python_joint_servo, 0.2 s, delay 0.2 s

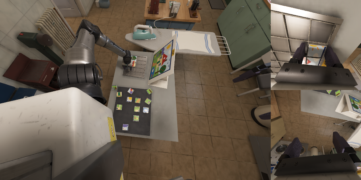R joints 118 8 -94 80 -63 95 -108, 499 43 588, 0 0 -100, 0 100 0, 94. L joints -14 78 -36 86 76 -42 72, 243 611 23, -3 1 -100, -91 41 3, 60. Torso joints 550. Base. Head 75 69. Camera 175 54 813, 9 35 -93, 97 -26 0
right.servo_j([2.052, 0.142, -1.638, 1.397, -1.102, 1.654, -1.882])
right.gripper.move(0.094)
left.servo_j([-0.242, 1.363, -0.629, 1.505, 1.322, -0.733, 1.250])
left.gripper.move(0.060)
torso.move(0.550)
base.move(0.000, 0.000, 0.000)
head.move(1.309, 1.199)

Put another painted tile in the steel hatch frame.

left.servo_j([-0.274, 1.424, -0.631, 1.597, 1.302, -0.713, 1.326])
head.move(1.309, 1.197)
